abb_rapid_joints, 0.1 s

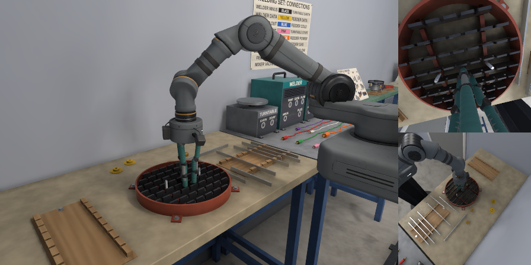R joints 3 -55 50 86 -14 53 8, 481 329 42, 0 -1 -100, 50 -86 0, 26. Torso joints 792. Base. Camera -124 810 440, 72 -63 -30, -66 -75 -1
MoveAbsJ [3.0,-54.9,49.7,85.7,-13.9,52.5,7.9], vmax, fine, tool0;
g_MoveTo 25.9;
Set_torso [792.1];
Set_base [0.0,0.0,0.0];

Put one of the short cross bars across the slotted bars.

MoveAbsJ [2.8,-54.6,48.2,85.8,-14.4,54.0,7.5], vmax, fine, tool0;
Set_base [0.0,0.1,0.0];
